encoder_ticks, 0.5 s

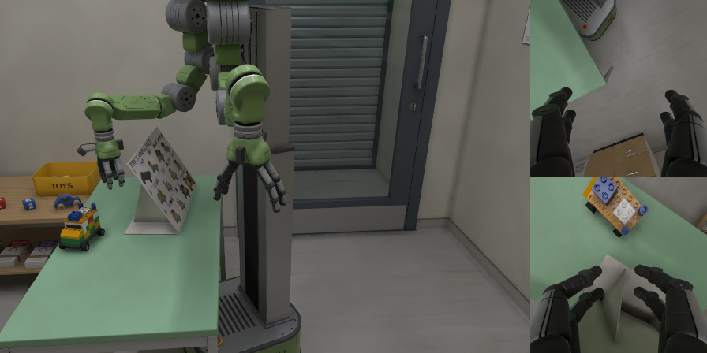R joints -23 -20 54 67 135 127 -120, 416 -53 911, -2 -1 -100, 15 -99 1, 46, tips 18 -31 147, 18 31 146, -18 31 146, -18 -31 146. L joints 75 -27 83 62 73 -163 -50, 178 555 1066, 0 0 -100, -65 76 0, 126, tips 18 74 147, 18 -74 147, -18 -74 147, -18 74 147. Torso joints 834. Base. Camera 533 1385 1507, -39 -83 -40, -90 43 0
1785,1816,2665,2805,3581,3496,677,46,18,-31,147,18,31,146,-18,31,146,-18,-31,146,2897,1740,2991,2757,2884,190,1476,126,18,74,147,18,-74,147,-18,-74,147,-18,74,147,834,0,0,2048

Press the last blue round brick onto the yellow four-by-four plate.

1782,1810,2672,2806,3575,3508,673,46,18,-31,147,18,31,146,-18,31,146,-18,-31,146,2898,1740,2991,2758,2884,191,1476,126,18,74,147,18,-74,147,-18,-74,147,-18,74,147,834,0,0,2048
